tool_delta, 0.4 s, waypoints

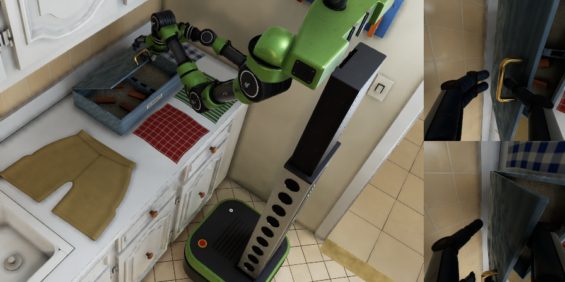R -28 1296 1625, -69 68 24, 64 73 -23, 40, tips 0 -29 145, 12 29 147, -12 28 146. L -112 1253 1488, -58 71 39, 59 70 -40, 25, tips 0 24 145, 12 -17 147, -12 -17 146. Base. Camera 1539, 12 77 63, 99 -15 0

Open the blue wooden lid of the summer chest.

R500500499500500500499t500500500i500498500m500500500 L495510458510506504508t500501499i500493500m500494500
